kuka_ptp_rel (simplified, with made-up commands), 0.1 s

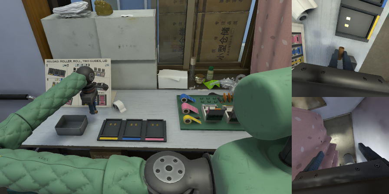R joints -30 128 29 94 122 -82 20, 755 -518 278, 0 0 -100, 0 -100 0, 110. L joints 91 89 -85 113 93 -96 -67, 584 619 100, -2 -1 -100, -100 1 2, 15. Torso joints 461. Base. Camera -219 263 726, 83 8 -56, 6 -100 -4

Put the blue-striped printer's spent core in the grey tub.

L: PTP_REL {A1 -0.64, A2 1.07, A3 0.46, A4 -2.05, A5 -0.26, A6 0.37, A7 -2.71}
L: GRIP(10.2)
